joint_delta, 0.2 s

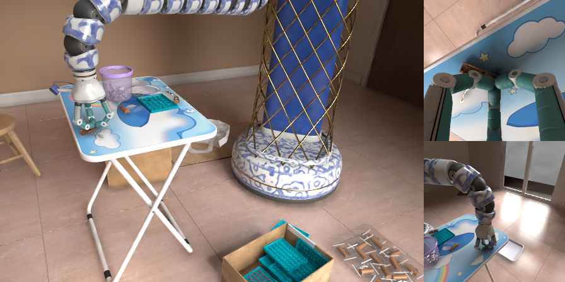R joints 22 31 1 -1 -1 -32 169, 869 -531 9, -5 1 -100, -97 23 5, 3, tips 0 -8 131, 9 5 132, -9 5 132. Torso joints 220. Camera 1616 40 445, -85 -24 -47, -29 96 4

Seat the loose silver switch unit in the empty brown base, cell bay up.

R499500501496498503500497t500506497i491495494m509494494
